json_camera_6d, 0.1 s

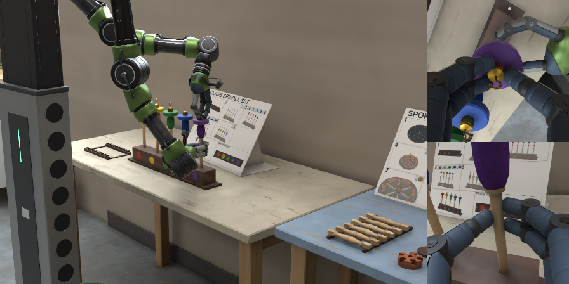R -47 14 2207, 50 -23 84, 87 13 -48, 6, tips 0 -12 145, 12 12 146, -12 12 146. L -45 -98 2180, 2 96 29, -47 26 -84, 9, tips 0 14 144, 12 -12 146, -12 -11 146. Base. Camera 740, 0 -96 -26
{"right": {"position": [-0.047, 0.014, 2.207], "rotation": [-0.001, -0.965, -0.262, 0.869, 0.129, -0.478], "gripper": 0.006, "thumb": [0.000, -0.012, 0.145], "index": [0.012, 0.012, 0.146], "middle": [-0.012, 0.012, 0.146]}, "left": {"position": [-0.045, -0.098, 2.180], "rotation": [0.883, 0.122, -0.452, -0.468, 0.263, -0.843], "gripper": 0.009, "thumb": [0.000, 0.014, 0.144], "index": [0.012, -0.012, 0.146], "middle": [-0.012, -0.011, 0.146]}, "base": [0.000, 0.000, 0.000]}

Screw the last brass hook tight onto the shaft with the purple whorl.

{"right": {"position": [-0.047, 0.014, 2.207], "rotation": [-0.001, -0.965, -0.261, 0.872, 0.128, -0.473], "gripper": 0.000, "thumb": [0.000, 0.001, 0.139], "index": [0.012, 0.003, 0.142], "middle": [-0.012, 0.001, 0.142]}, "left": {"position": [-0.046, -0.098, 2.181], "rotation": [0.860, 0.134, -0.493, -0.511, 0.260, -0.820], "gripper": 0.012, "thumb": [0.000, 0.015, 0.144], "index": [0.012, -0.013, 0.146], "middle": [-0.012, -0.013, 0.146]}, "base": [0.000, 0.000, 0.000]}
